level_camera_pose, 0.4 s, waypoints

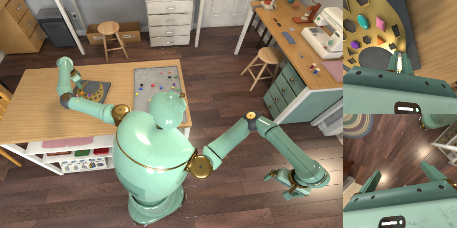R 474 816 157, 0 100 0, -83 0 56, 110. L -660 970 869, 0 100 0, -76 0 65, 12. Base. Camera 1009, 0 84 54, 100 0 0
R619704289500600500417500556110 L335743467500600500424500565012 B500500500

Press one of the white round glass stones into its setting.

L335745467500600500424500565007
